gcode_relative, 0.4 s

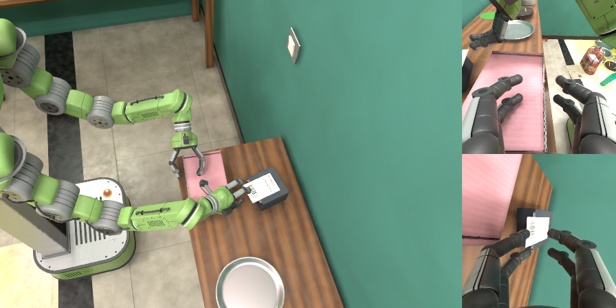R 709 -283 914, 76 34 -56, 51 23 83, 27, tips 18 -22 147, 18 22 147, -18 22 146, -18 -22 146. L 551 -159 886, -6 -83 -55, -100 6 2, 53, tips 18 34 147, 18 -35 146, -18 -36 147, -18 34 146. Base. Camera 495 -744 2104, 16 45 -88, 97 -24 5

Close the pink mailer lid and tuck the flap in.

T1 G91 G1 X-21.6 Y-32.5 Z-4.8 A0.0 B0.0 C0.0 S28.0
T2 G91 G1 X3.4 Y15.6 Z31.5 A-0.2 B1.4 C1.7 S81.4
T2 M100 (thumb) 0.0 16.1 0.5
T2 M100 (index) 0.0 -16.1 -0.1
T2 M100 (middle) 0.0 -20.5 -1.0
T2 M100 (ring) 0.0 17.9 0.0
